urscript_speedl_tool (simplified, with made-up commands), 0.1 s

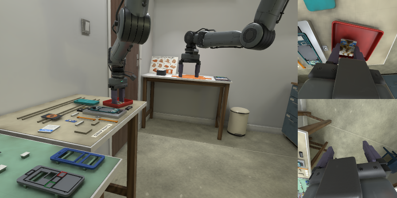R 238 103 1045, 0 100 0, 97 0 25, 94. L -153 240 910, 0 100 0, 54 0 84, 45. Base. Camera 268, 1 24 97, 100 -4 0

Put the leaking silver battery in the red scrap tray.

right: speedl(in_tool([0.000, 0.000, 0.000, 0.00, 0.00, 0.00]), a=5)
right: rq_move(0)
left: speedl(in_tool([-0.002, 0.000, 0.021, 0.00, 0.00, 0.00]), a=5)
left: rq_move(160)
set_base([0.000, 0.000, 0.00])
